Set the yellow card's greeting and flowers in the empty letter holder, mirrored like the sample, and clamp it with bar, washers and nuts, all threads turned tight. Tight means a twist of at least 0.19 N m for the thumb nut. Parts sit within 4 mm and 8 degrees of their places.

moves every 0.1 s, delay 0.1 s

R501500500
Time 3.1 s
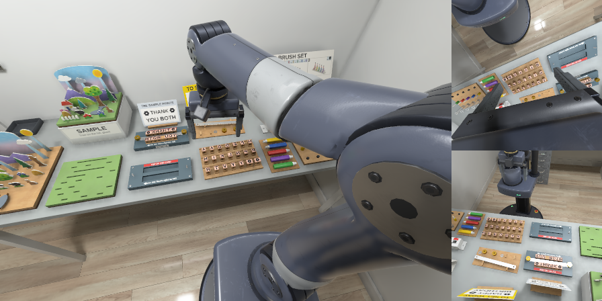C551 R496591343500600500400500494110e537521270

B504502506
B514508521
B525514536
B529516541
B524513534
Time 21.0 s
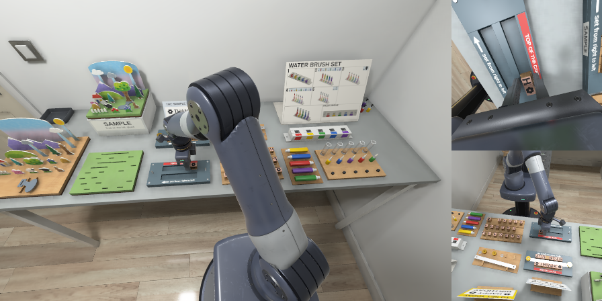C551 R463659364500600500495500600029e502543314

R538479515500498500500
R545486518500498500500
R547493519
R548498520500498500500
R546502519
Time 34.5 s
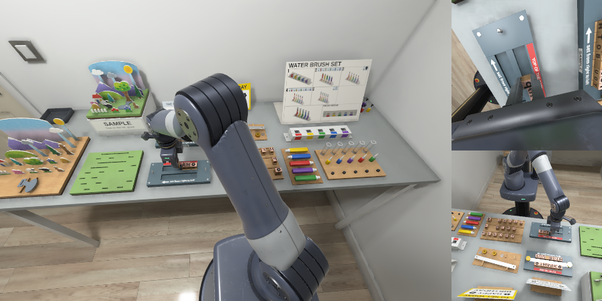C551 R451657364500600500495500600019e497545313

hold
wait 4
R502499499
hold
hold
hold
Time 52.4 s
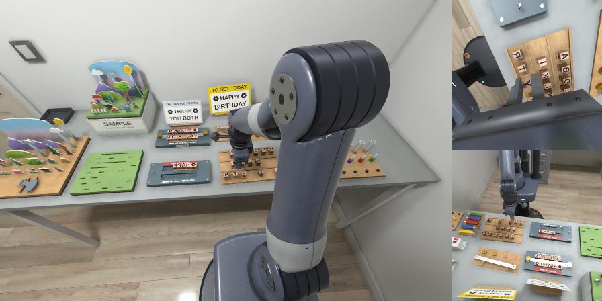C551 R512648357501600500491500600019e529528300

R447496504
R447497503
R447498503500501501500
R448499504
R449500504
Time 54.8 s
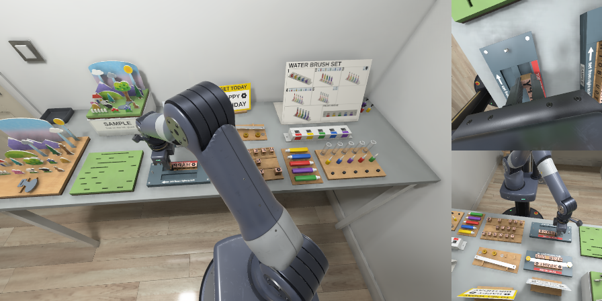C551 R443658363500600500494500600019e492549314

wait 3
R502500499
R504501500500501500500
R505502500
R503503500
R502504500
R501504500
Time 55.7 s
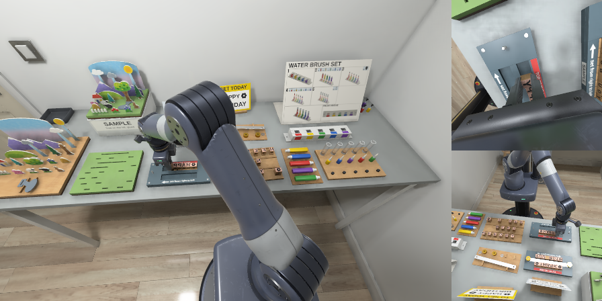C551 R444660363500600500495500600019e492549314

R502505499
R502504499
R502503499
hold
hold
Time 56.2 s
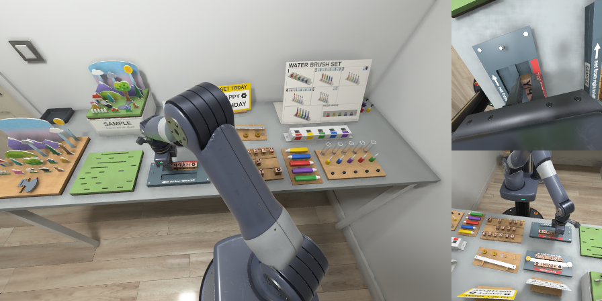C551 R444662363500600500495500600019e491550315

hold
R501499500500500500510
hold
hold
hold
R502495499
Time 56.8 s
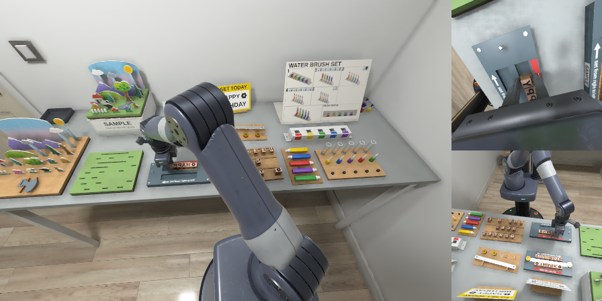C551 R444662363500600500495500600029e491550315

R503483499
R511475499
R529477498
R546483498
R552488497500499500500
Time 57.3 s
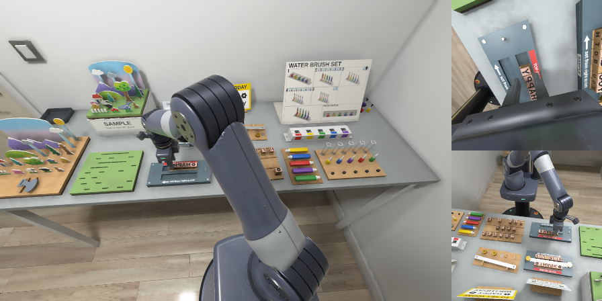C551 R450654363500600500495500600029e497544312

R553492497
R553494497
R555494497
R554495498500499500500
R554496498
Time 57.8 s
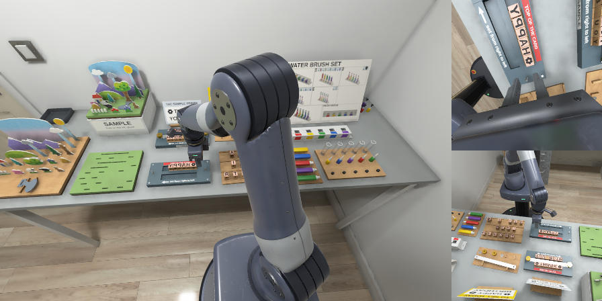C551 R479649361500600500494500600029e513534307

R554497498
R554498497
R554499497500499499500
R553499497
R554499498
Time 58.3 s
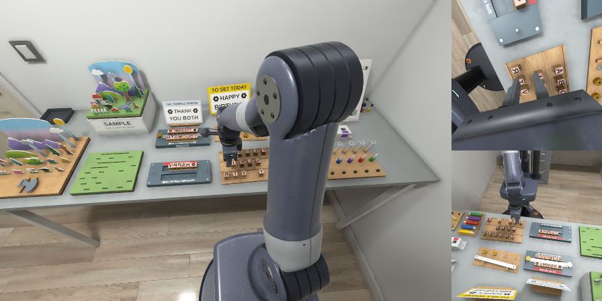C551 R508648360499600500493500600029e527529303

R554500498
R553501498
R554502498500499499500
R554504498
R551507498
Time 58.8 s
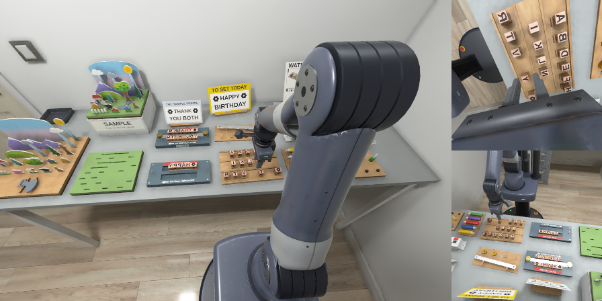C551 R537648359500600500492500600029e538528301

R545511499
R535514499500499500500
R520515500
R506512500
hold
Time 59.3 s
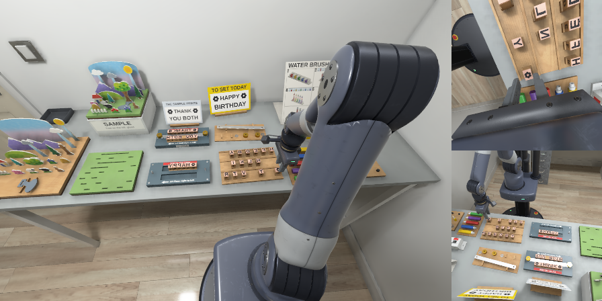C551 R558655358499600500490500600029e546530305

hold
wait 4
R500500500
hold
hold
R499506500
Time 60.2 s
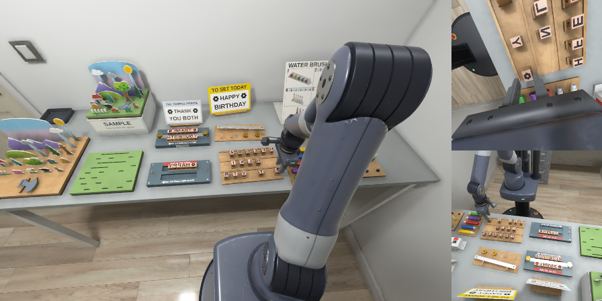C551 R558656358500600500490500600029e547531307

R499512500
R500514500
R501512500
R500508500
R500505499
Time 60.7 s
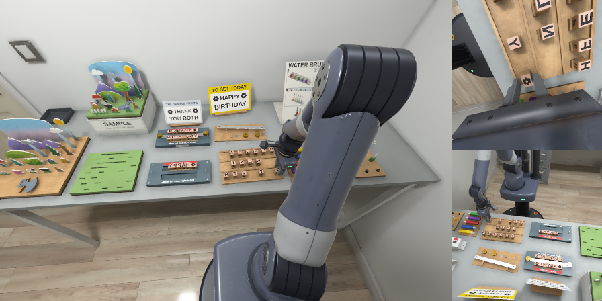C551 R558662358500600500490500600029e548533311

hold
hold
R500500500500501500471
hold
hold
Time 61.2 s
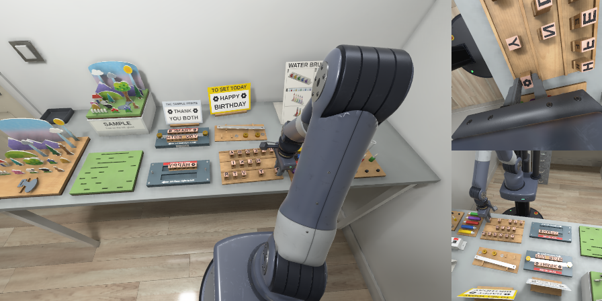C551 R558663358500600500491500600021e548534312

hold
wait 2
R500488500
R498476500
R489469499
R477470499
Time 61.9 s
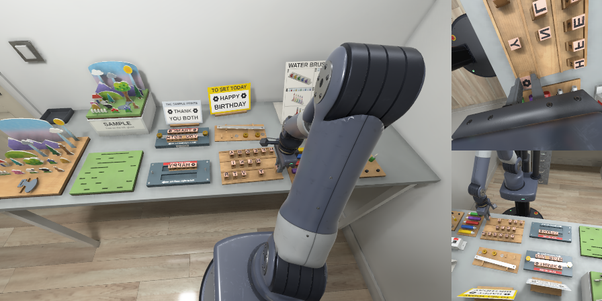C551 R557657358500600500491500600019e547531308

R464478500
R454487501
R450493501
R448495501500501501500
R448496501
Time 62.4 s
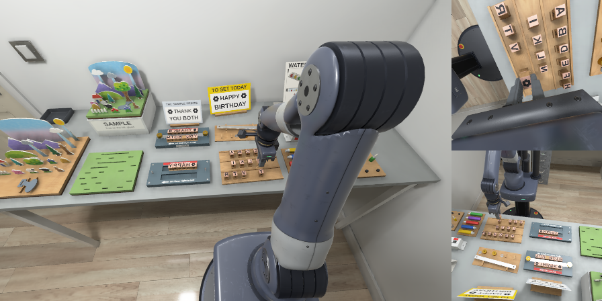C551 R535648359500600500491500600019e538527300

R448496501
R449497501
R449498501
R447498501500501500500
R447498502
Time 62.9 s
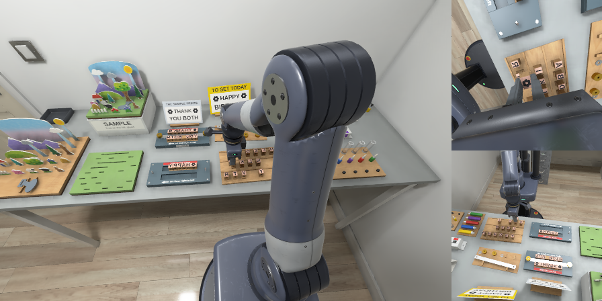C551 R506646360500600500492500600019e527528301

R448499501
R449500501
R450500501
R449501502
R449501501500501501500
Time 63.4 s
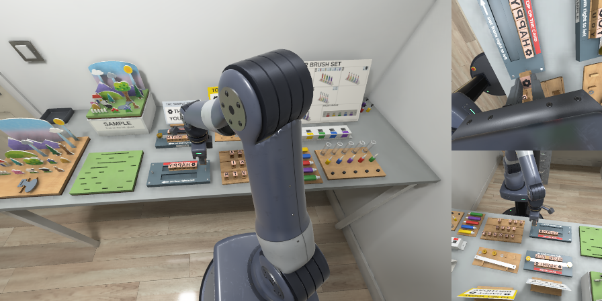C551 R477646361501600500493500600019e514533305

R448502501
R449503501
R449504501
R451506501
R456509501
